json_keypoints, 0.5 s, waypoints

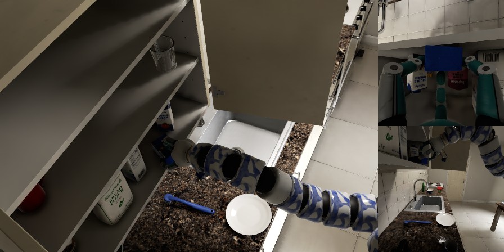R 646 624 577, 73 41 -54, -19 89 42, 44, tips 0 -40 146, 34 24 147, -7 4 137. Camera -167 649 1643, 63 -8 -77, -29 -95 -13
{"arm": {"points": [557.4, 574.7, 641.9, 651.5, 595.8, 563.7, 639.5, 652.6, 590.7], "thumb": [0.0, -40.1, 146.4], "index": [34.2, 23.8, 146.6], "middle": [-6.9, 4.3, 137.5]}}

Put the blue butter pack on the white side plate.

{"arm": {"points": [485.0, 505.1, 641.6, 577.1, 535.0, 566.6, 567.0, 577.9, 587.1], "thumb": [0.0, -13.4, 138.1], "index": [11.0, -8.0, 133.6], "middle": [-5.9, 3.3, 136.5]}}
